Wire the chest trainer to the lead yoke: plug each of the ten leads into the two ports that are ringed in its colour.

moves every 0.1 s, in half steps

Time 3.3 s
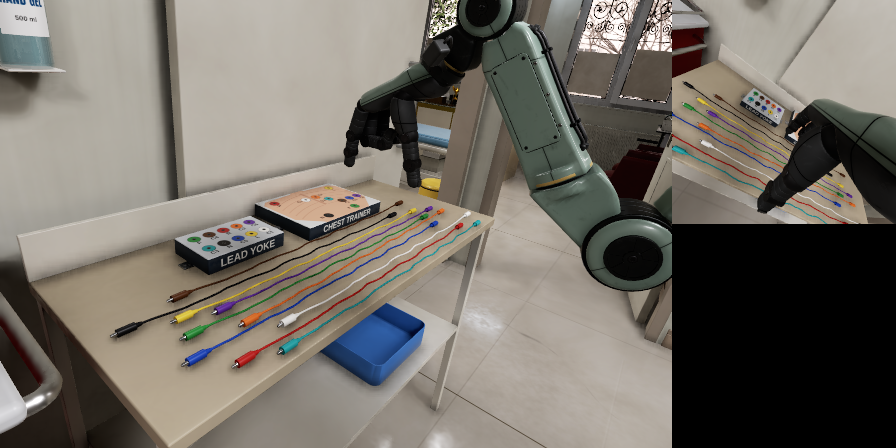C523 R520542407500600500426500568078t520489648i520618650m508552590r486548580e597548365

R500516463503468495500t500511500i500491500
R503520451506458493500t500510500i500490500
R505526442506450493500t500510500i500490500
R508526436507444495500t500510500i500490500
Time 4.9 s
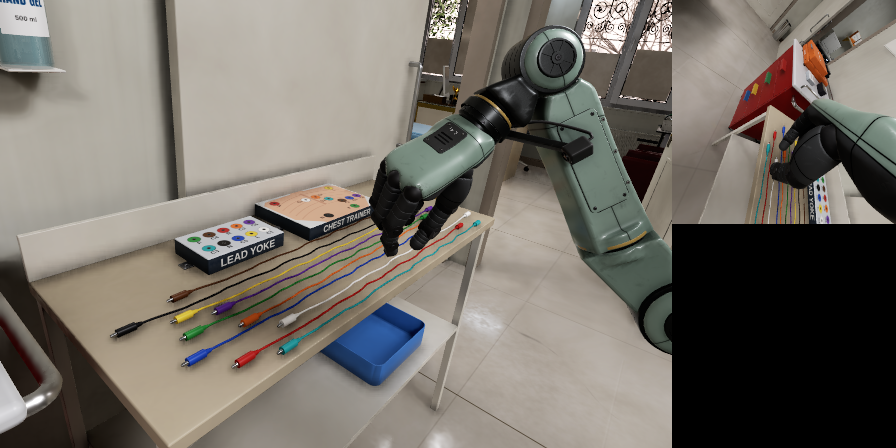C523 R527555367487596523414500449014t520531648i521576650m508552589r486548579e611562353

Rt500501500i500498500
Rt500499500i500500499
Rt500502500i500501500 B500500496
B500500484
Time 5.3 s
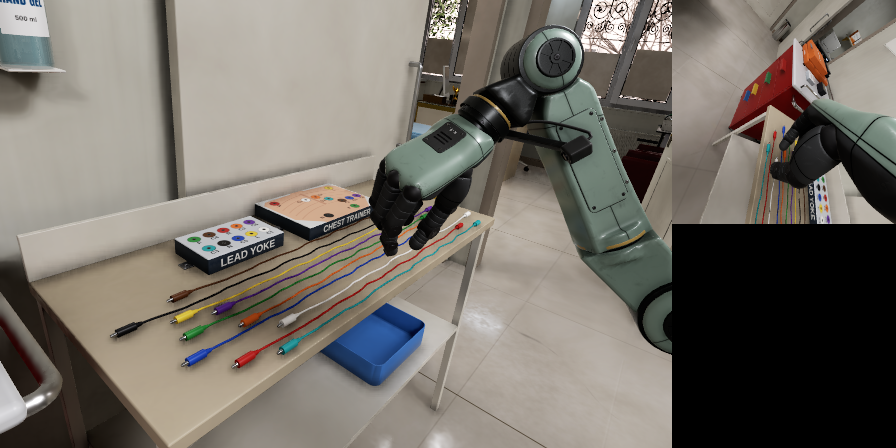C523 R527555367487597522414500449013t520533648i521576650m508553589r486548579e611562353

B500500469
B500500457
R502498502 B500500451
R502498502 B500500449
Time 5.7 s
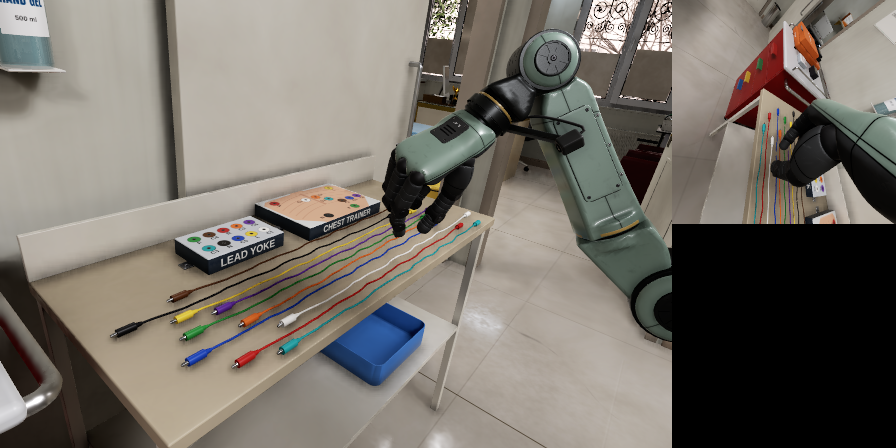C523 R534555385490597524408500460011t520535648i521577650m508553589r486548579e616562361

B500500453
B500500462
B500500475
R498502498
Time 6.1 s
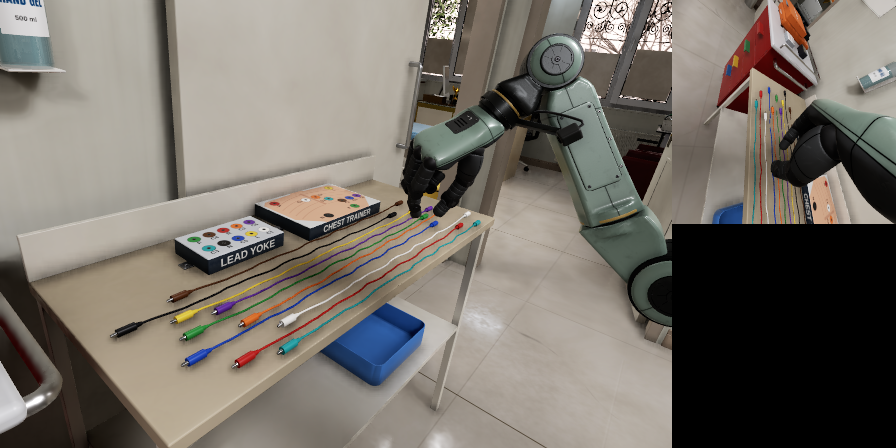C523 R542555401492597525404500471011t520535648i521577650m508553589r486548579e621562368

B506500499
R498500498 B516500501
B527500501
B536500501
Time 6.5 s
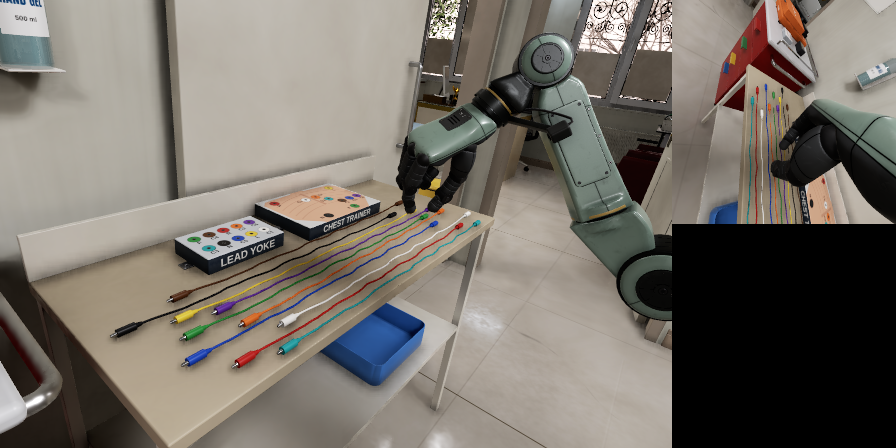C523 R539555406492596525404500471011t520535648i521577650m508553589r486548579e618562373

B545500501
B551500501
B554500501
B556500500
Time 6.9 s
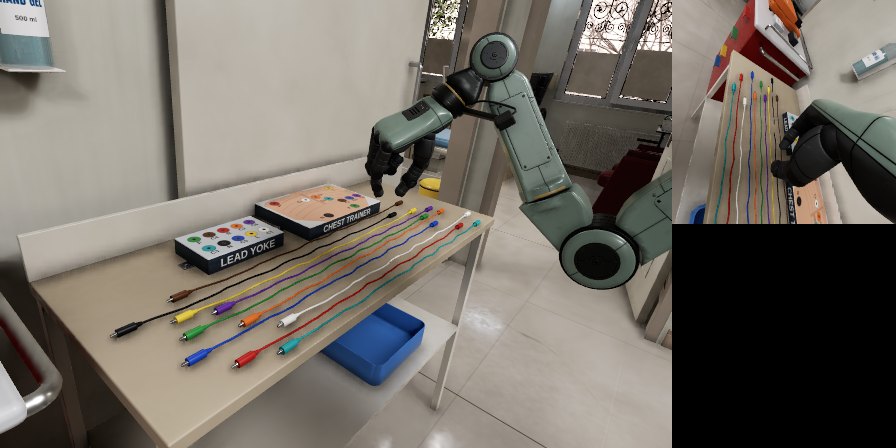C523 R527555425493597525404500471011t520535648i521577650m508553589r486548579e606562391

R500500500 B556500500
B553500501
B547500501
B540500500
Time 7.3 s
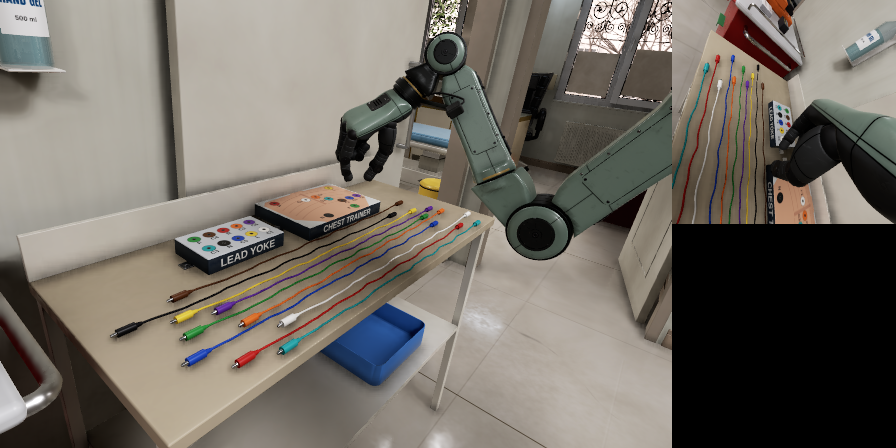C523 R514556445493597525404500471011t520535648i521577650m508553589r486548579e594562411

B531500500
B521500500
B510500500
hold
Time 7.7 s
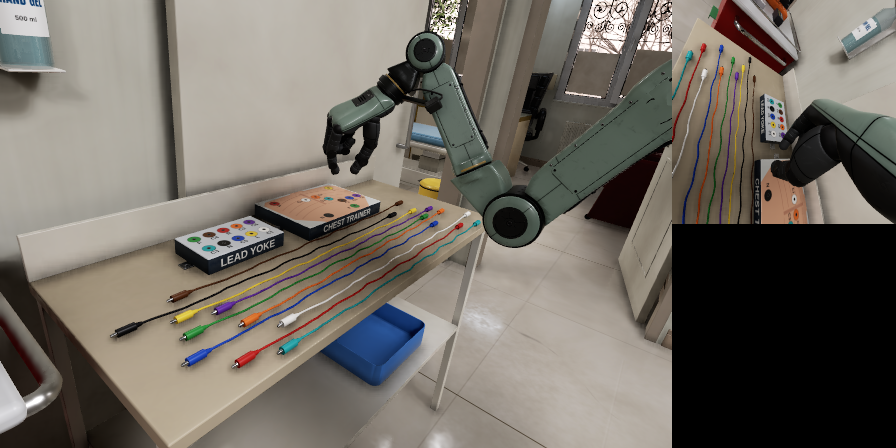C523 R509556453493597524404500471011t520535648i521577650m508553589r486548579e588562420

hold
hold
hold
hold
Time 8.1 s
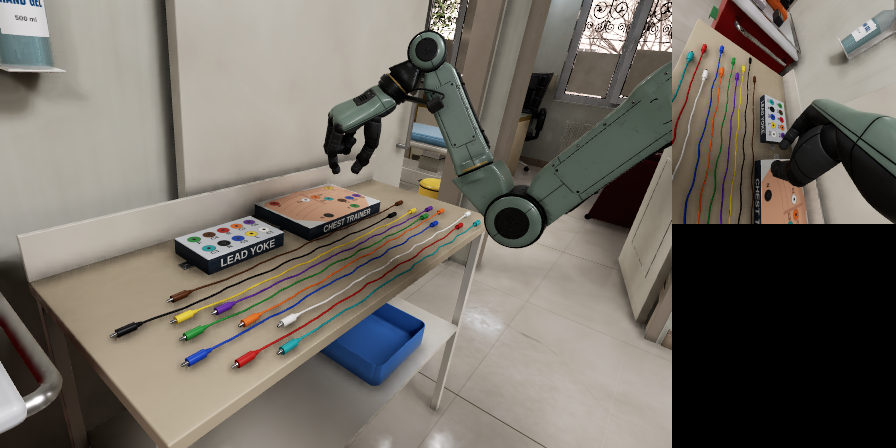C523 R509555453493597525404500471011t520535648i521577650m508553589r486548579e588562420

hold
hold
R500502500
R500514500e500514500
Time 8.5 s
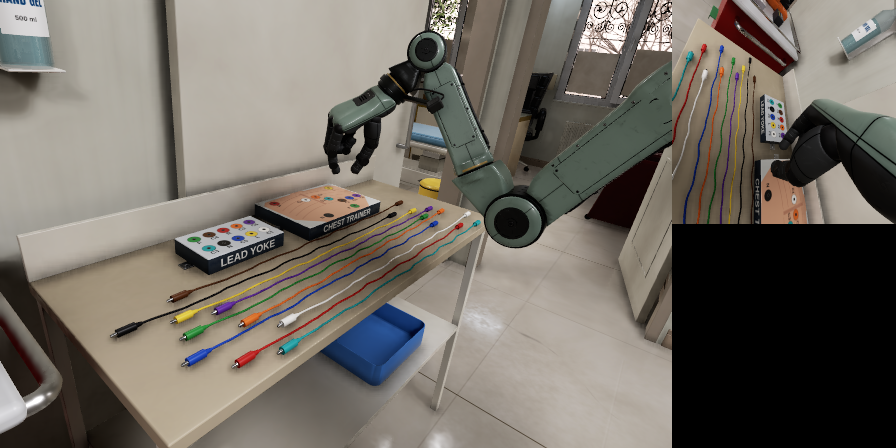C523 R509555453493597525404500471011t520535648i521577650m508553589r486548579e588562420

R500530500e500530500
R500542500e502540498
R500546500e505542497
R500546500e502542498
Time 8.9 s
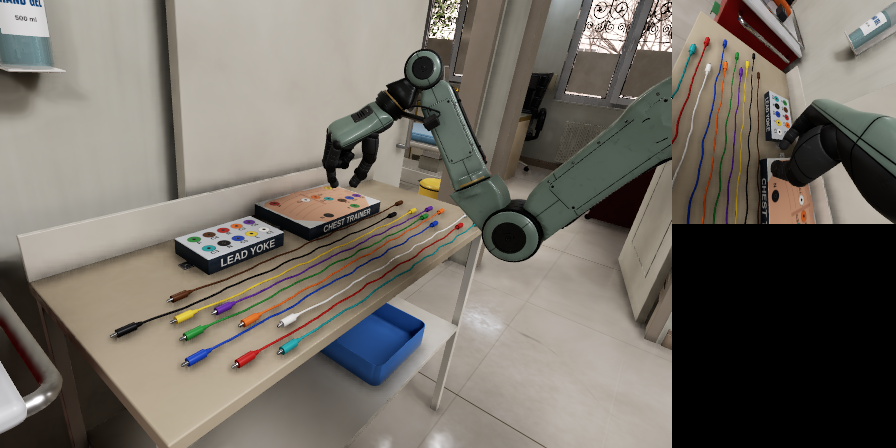C523 R509564453493597525404500471011t520535648i521577650m508553589r486548579e589570419

R500538500e500540502
R500526500e493534505
hold
hold
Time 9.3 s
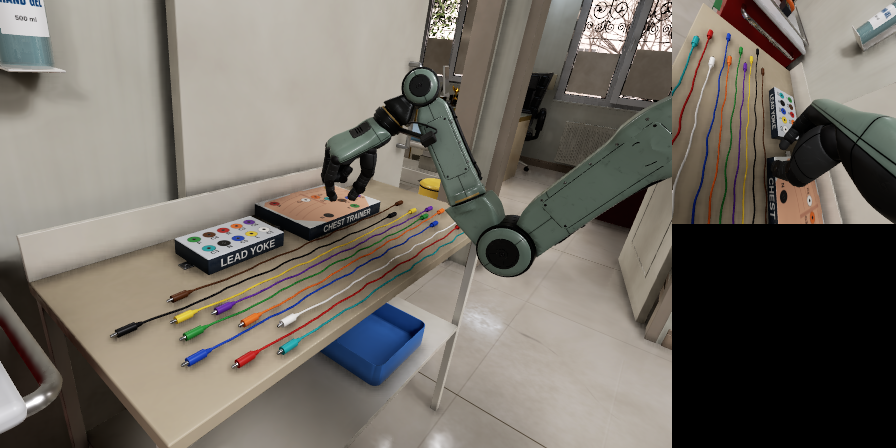C523 R509570453493597525404500471011t520535648i521577650m508553589r486548579e588577420

hold
hold
hold
R504502509500508500500
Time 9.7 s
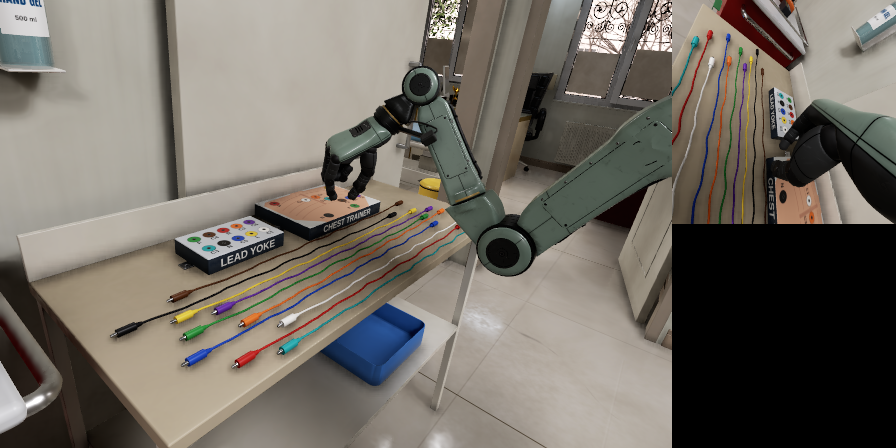C523 R509570453493597525404500471011t520535648i521577650m508553589r486548579e588577420

R510502521500516500500
R515502532502526500500
R521504544502536500500
R526506557502548500500
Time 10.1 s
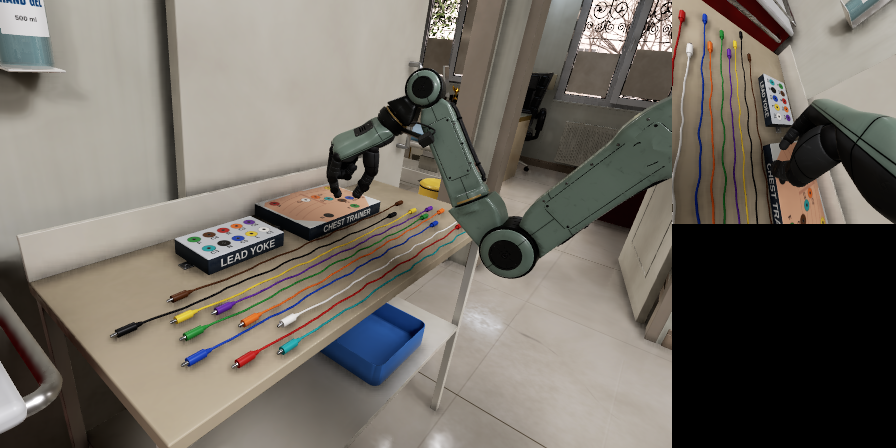C523 R513571460497596526401500490011t520535648i521577650m508553589r486548579e590578419

R528508566504554499500
R529508568504556499500
R531508571504558499500
R531506571504558499500
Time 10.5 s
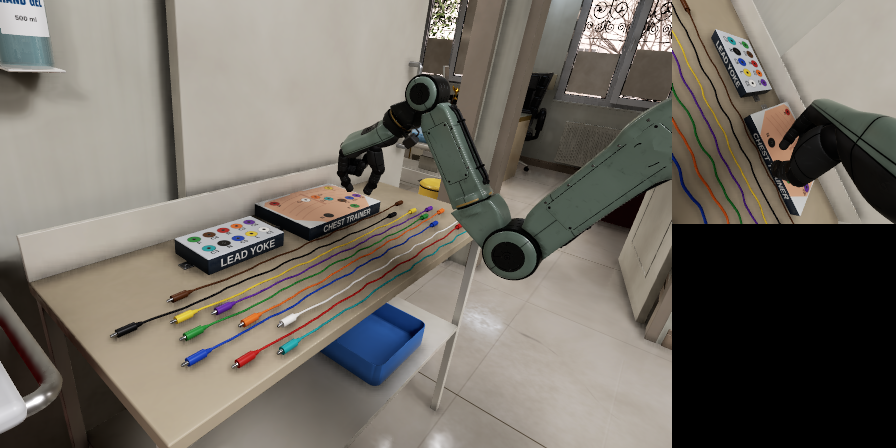C523 R520573475509596526405500533011t520535648i521577650m508553589r486548579e592579420

R529506570504558499500
R529508570505558497500
R531508571505558497500
R531506573505558497500
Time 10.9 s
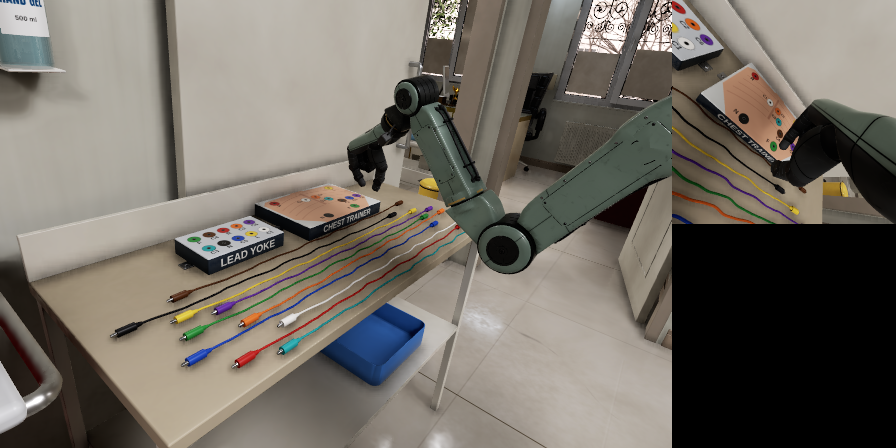C523 R527574491521595521429500570011t520535648i521577650m508553589r486548579e589576422

R531506573505556497500
R531506573503556497500
R531506571503556497500
R526506564503550497500
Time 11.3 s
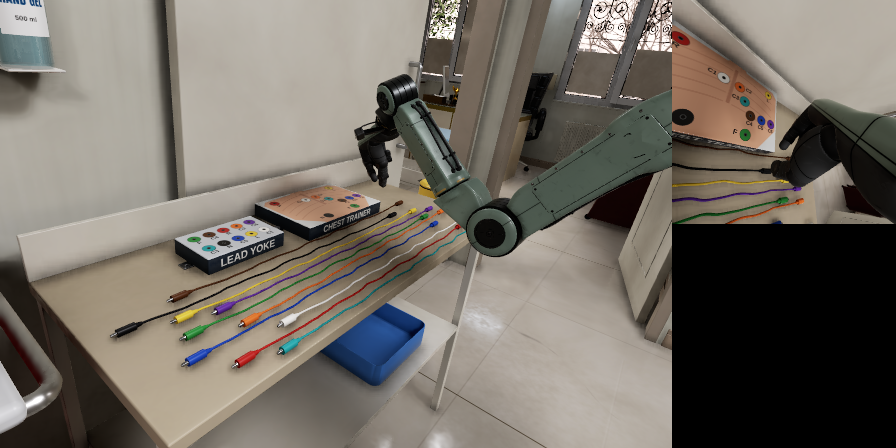C523 R535576506531595511465501594011t520535648i521577650m508553589r486548579e584571429

R523504552503542497500
R516502539502530498500
R511502525502518498500
R506502512500510498500
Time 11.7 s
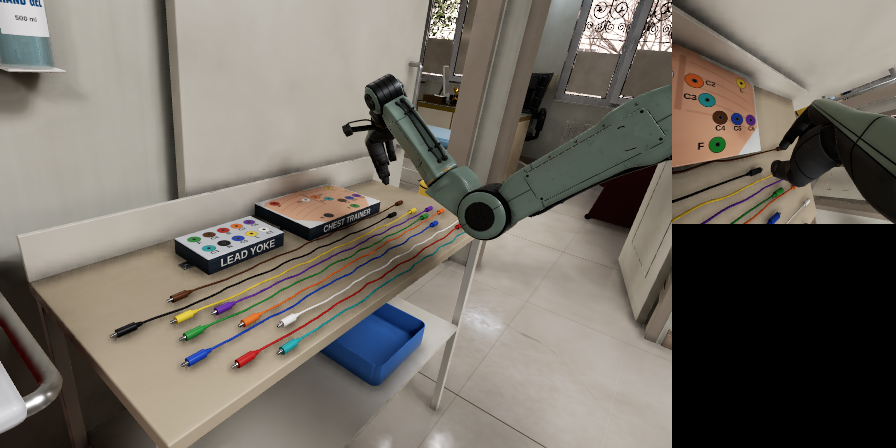C523 R539576514534594504488500599011t520535648i521577650m508553589r486548579e581566434

R502500502
hold
hold
R509504496502496498500
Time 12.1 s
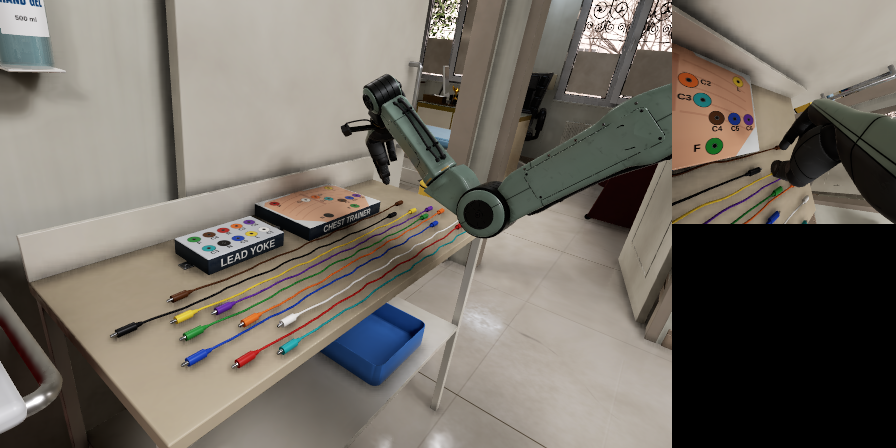C523 R539576515534594503491500600011t520535648i521577650m508553589r486548579e581566435

R523510491504490493500
R537514484503484486500
R550518477506480483500
R569520467509474478500
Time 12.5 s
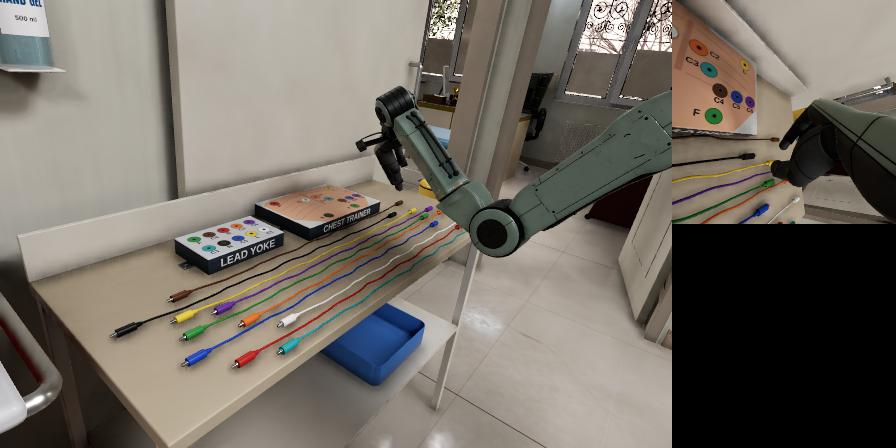C523 R549580511543589513477497597011t520535648i521577650m508553589r486548579e587572429

R582520455512470474500
R587516450514470474500
R585514452516470475500
R578514456516472475500
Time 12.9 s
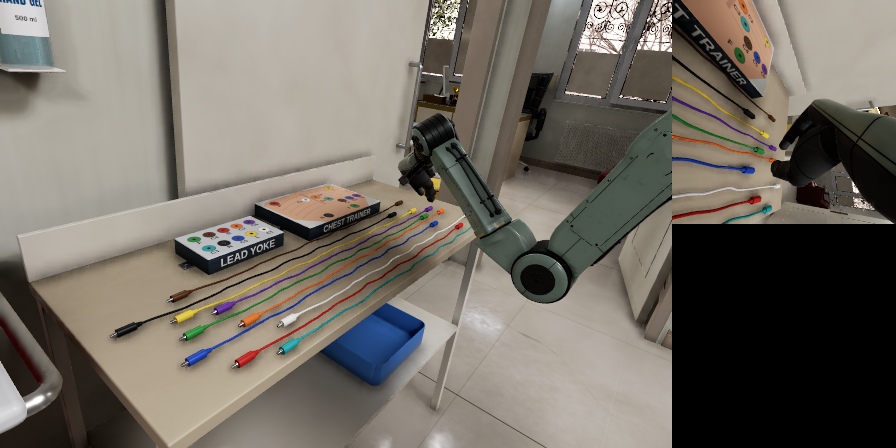C523 R568583502554577534453493588011t520535648i521577650m508553589r486548579e605586413

R573514459518474477500
R567522466517474479500
R563538477517476481500
R556550490516480485500
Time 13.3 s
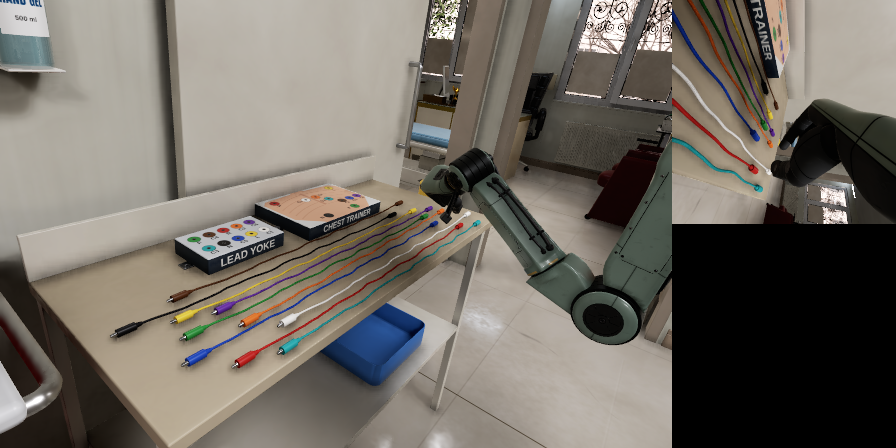C523 R582587496556565552438491578011t520535648i521577650m508553589r486548579e626592394

R539552501512486491500
R523546507508490494500
R512534509505494497500
R507522506502496498500
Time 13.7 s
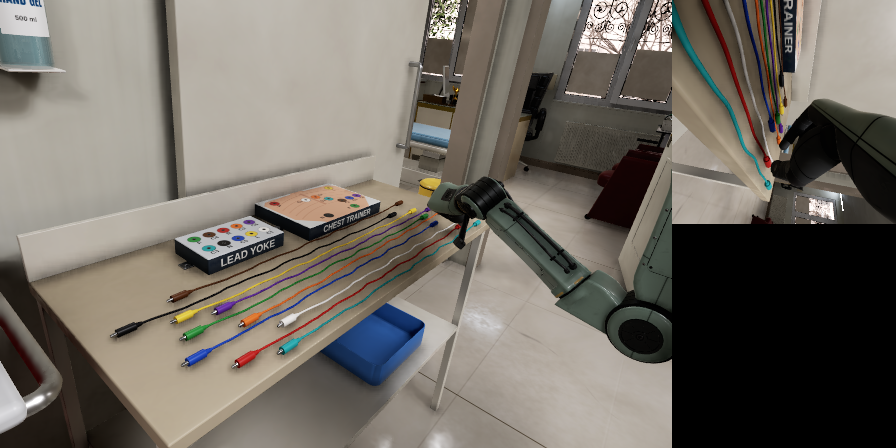C523 R588596498554558561431489571011t520535648i521577650m508553589r486548579e636592385

R502510502
hold
R500500500
hold
R503502503
R509510512500502500500
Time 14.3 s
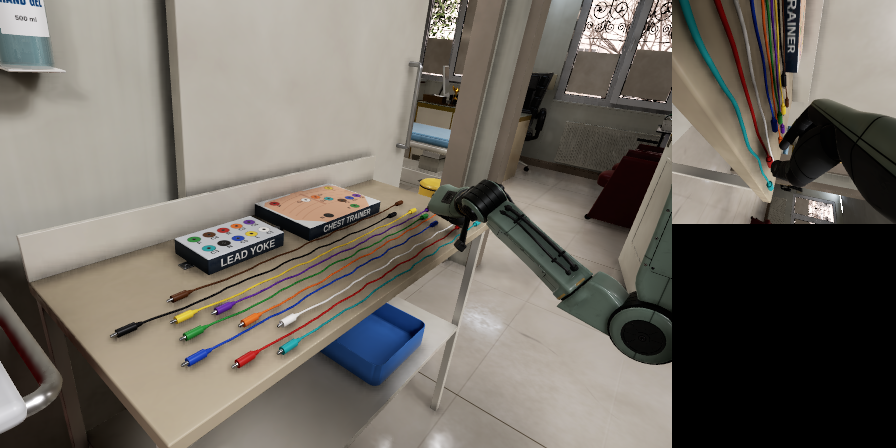C523 R588598498554557562430489571011t520535648i521577650m508553589r486548579e637592384

R516518520
R518520521
R515518516
R510512510
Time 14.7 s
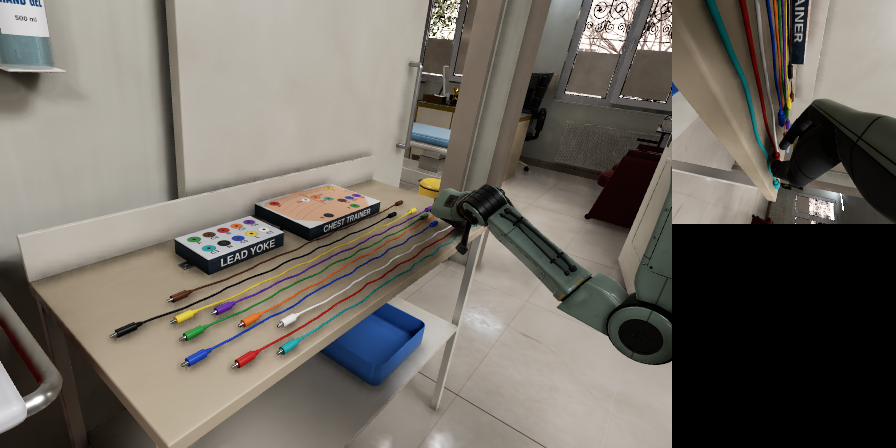C523 R592602502554557561431489571011t520535648i521577650m508553589r486548579e637592384

R507508506500502498500
hold
R502506502500500500500
Rt502499501
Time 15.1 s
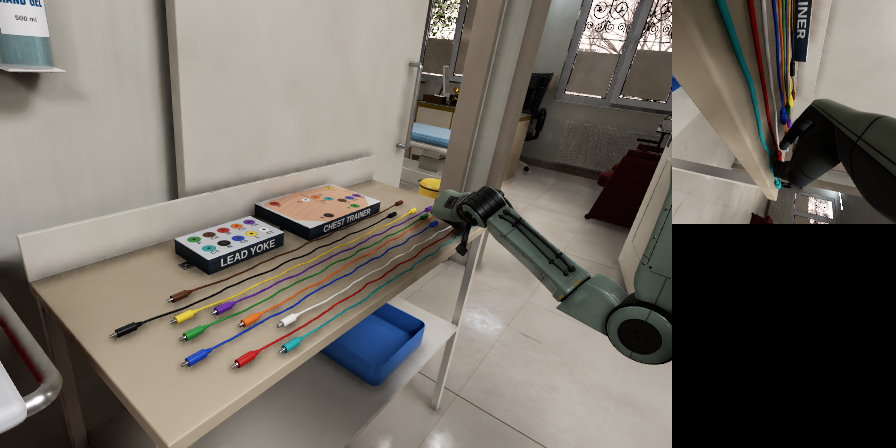C523 R592602503555557561431490572010t518536648i521577650m508553589r486548579e636592384

R502504500
Ri500498500
Rt502503500i500495500
Rt502505500
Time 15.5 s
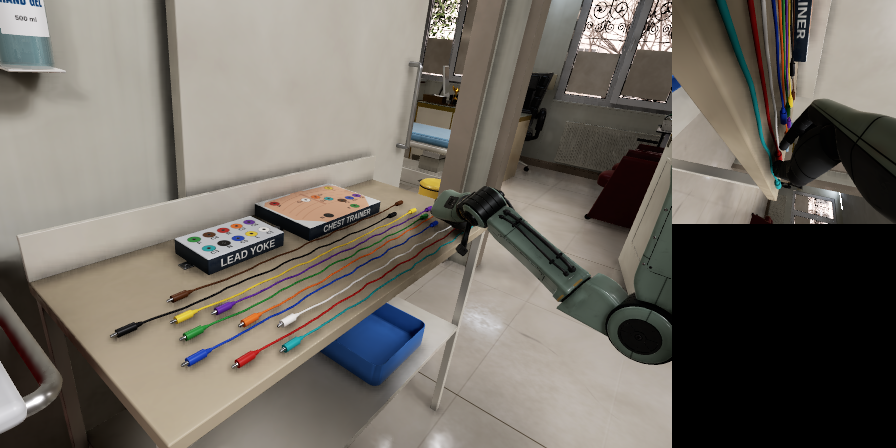C523 R592602503555557561431490572010t517536648i521577650m508553589r486548579e637592384

Ri501494500
Rt502505500i501494500
R500504500t502505500i501493500
Ri501492499
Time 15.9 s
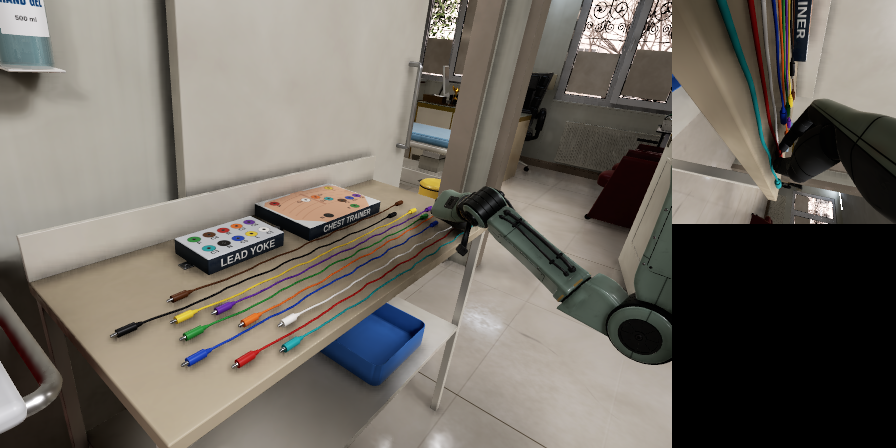C523 R592602503555557561431489572002t518541649i521572651m508553589r486548579e637592384

Rt501505500i500497499
Rt502504499i502492498
Rt502508497i502487496m500499497r500501498
Rt502512496i503483495m500500496r500500496
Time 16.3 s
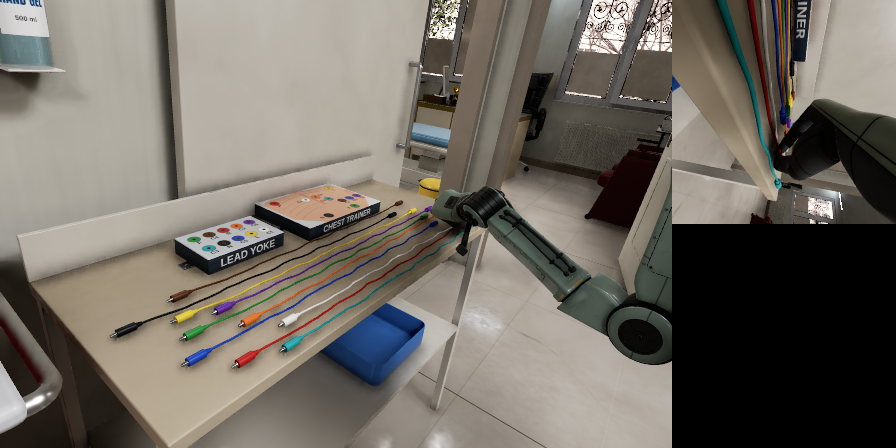C523 R592602503555557562431489572000t518544648i521570651m508553589r486548579e637592384

Rm500500496
Rm500500496r500500497
Rm500500496r500500497
Rm500500496r500501497
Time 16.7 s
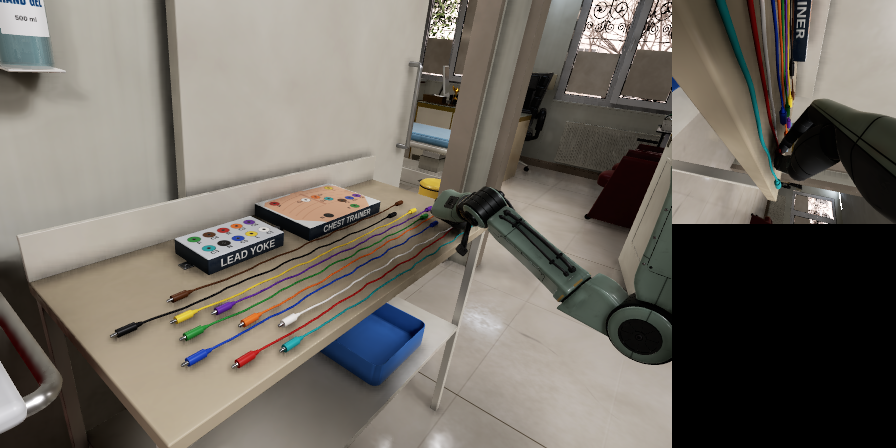C523 R592602503555557562431489572000t519544648i521570651m508553583r486548574e637592384

Rm500500496r500501497
Rm500500496r500501497
hold
Rm500501497r500501497
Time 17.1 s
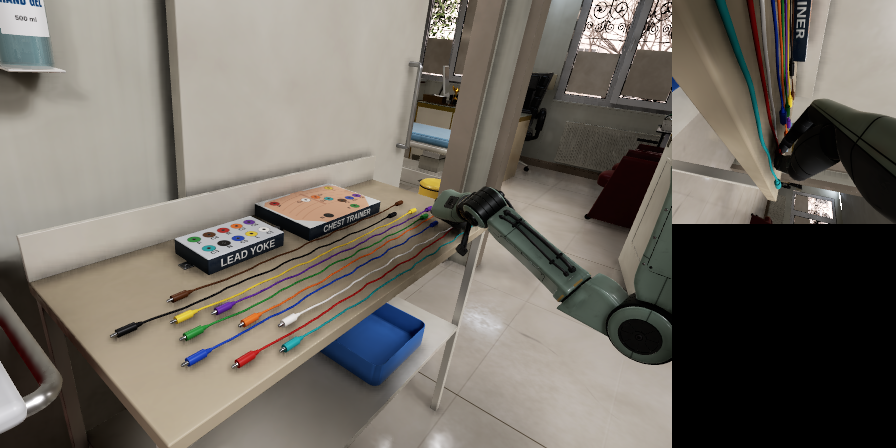C523 R592602503555557562431489572000t518544648i521570651m508553578r486550571e637592384

Rt502512496i503482494
R500498498t502515495i503479493r500501498
R498488498498500500500r500502499
R492472500497500503500t502514496i503482494
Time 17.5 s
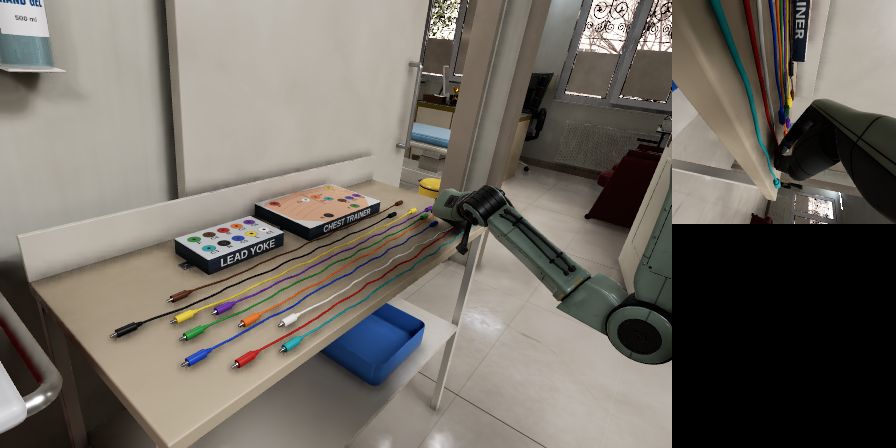C523 R592601503555557561431489572000t518544648i521568651m508554576r486551568e636592384

R479458501493500505500t502509498i502487496m500500499r500501499
R451440501485502511500t502508498i502489497
R422430501478502517500t502509497i502489496
R405434503474502523500t501512497i502487496
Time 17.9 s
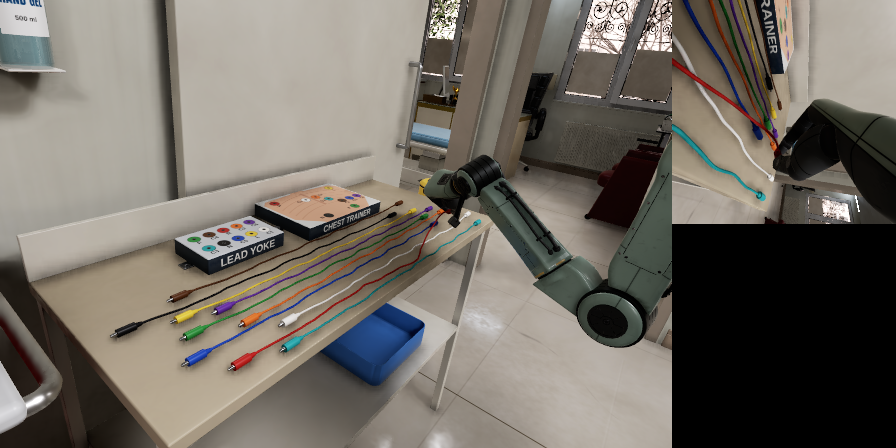C523 R582589503550567555432491573000t519542649i522567651m508554575r486552567e626592396

R399444503472504524500t502514496i503485495
R395452503469504526500t502516495i503483494
R393458502469504528500t502517495i503481493
R391464502469504530500t502518494i502480492
